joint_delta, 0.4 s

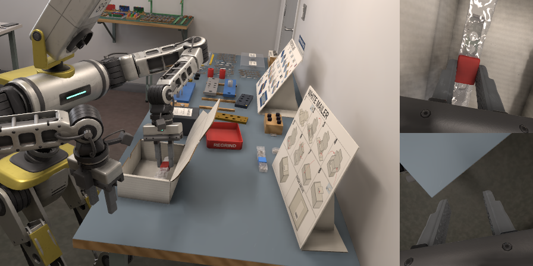R joints 113 60 -102 110 110 -86 -38, 408 -226 139, 1 18 -98, 100 -3 0, 44. L joints 112 48 -113 137 81 -64 20, 345 119 60, 24 -17 -96, -92 -35 -17, 25. Torso joints 357. Base. Camera 936 -789 677, -42 80 -43, 87 49 7

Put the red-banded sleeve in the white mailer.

L444492469485416522517515 B500500500
